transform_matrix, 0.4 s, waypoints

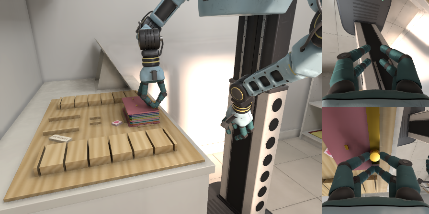R 343 -56 876, -2 7 -100, -97 23 3, 16, tips 18 -17 129, 19 15 130, -19 3 129, -19 -6 129. L 74 86 760, -31 -35 -88, 22 -93 29, 19, tips 19 18 131, 19 -18 131, -19 -18 131, -19 18 131. Base. Camera 666 633 1140, -43 -84 -34, -89 46 -2
right matrix: -0.236 -0.972 -0.018 0.343 -0.970 0.234 0.070 -0.056 -0.064 0.034 -0.997 0.876; gripper: 0.016; thumb: 0.018 -0.017 0.129; index: 0.019 0.015 0.130; middle: -0.019 0.003 0.129; ring: -0.019 -0.006 0.129
left matrix: 0.924 0.222 -0.310 0.074 0.105 -0.930 -0.351 0.086 -0.366 0.292 -0.883 0.760; gripper: 0.019; thumb: 0.019 0.018 0.131; index: 0.019 -0.018 0.131; middle: -0.019 -0.018 0.131; ring: -0.019 0.018 0.131
base: 0.000 0.000 0.000

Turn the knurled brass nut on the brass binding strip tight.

right matrix: -0.396 -0.918 -0.003 0.346 -0.916 0.395 0.069 -0.057 -0.062 0.030 -0.998 0.877; gripper: 0.001; thumb: 0.019 0.017 0.108; index: 0.019 -0.033 0.086; middle: -0.019 -0.039 0.083; ring: -0.019 0.037 0.085
left matrix: 0.924 0.222 -0.310 0.074 0.106 -0.931 -0.351 0.086 -0.366 0.291 -0.884 0.760; gripper: 0.020; index: 0.019 -0.018 0.130; middle: -0.019 -0.018 0.130; ring: -0.019 0.018 0.130
